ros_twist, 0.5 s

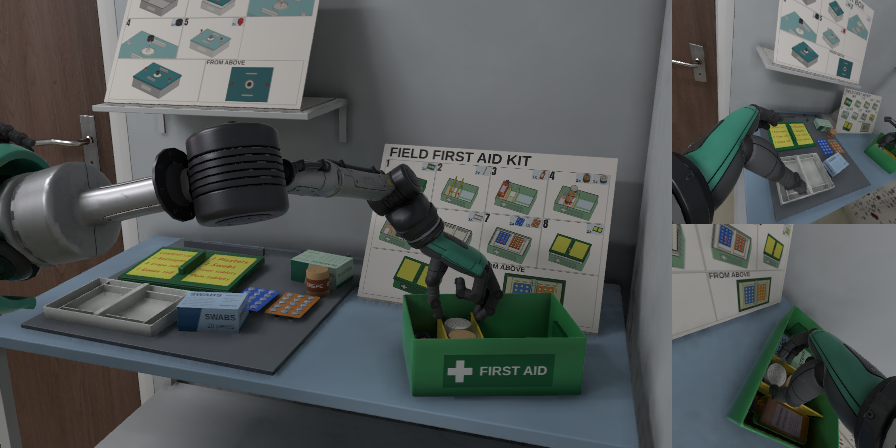R 370 -738 74, 1 0 -100, 17 -99 0, 47, tips 15 16 124, 24 78 125, 6 77 125, -10 41 62, -22 40 56. L 438 34 289, -10 -83 -55, -98 17 -7, 96, tips 15 12 123, 21 -106 124, 4 -106 125, -13 -107 122, -28 -104 102. Base. Camera -598 -711 507, 94 16 -29, 16 -99 -1

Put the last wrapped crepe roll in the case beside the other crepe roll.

right_twist: {linear: {x: 0.000, y: 0.000, z: 0.045}, angular: {x: 0.00, y: 0.00, z: 0.00}}
right_gripper: {position: 0.056}
right_thumb: {thumb_x: 0.000, thumb_y: -0.009, thumb_z: 0.000}
right_index: {index_x: 0.000, index_y: 0.010, index_z: 0.000}
right_middle: {middle_x: 0.000, middle_y: 0.010, middle_z: 0.000}
right_ring: {ring_x: 0.000, ring_y: 0.000, ring_z: 0.006}
right_little: {little_x: -0.001, little_y: 0.000, little_z: 0.002}
left_twist: {linear: {x: 0.000, y: 0.000, z: 0.000}, angular: {x: 0.00, y: 0.00, z: 0.00}}
left_gripper: {position: 0.096}
left_thumb: {thumb_x: 0.000, thumb_y: 0.000, thumb_z: 0.000}
left_index: {index_x: 0.000, index_y: 0.000, index_z: 0.000}
left_middle: {middle_x: 0.000, middle_y: 0.000, middle_z: 0.000}
left_ring: {ring_x: 0.000, ring_y: 0.000, ring_z: 0.000}
left_little: {little_x: 0.000, little_y: 0.000, little_z: 0.000}
cmd_vel: {linear: {x: 0.000, y: 0.000}, angular: {z: 0.000}}
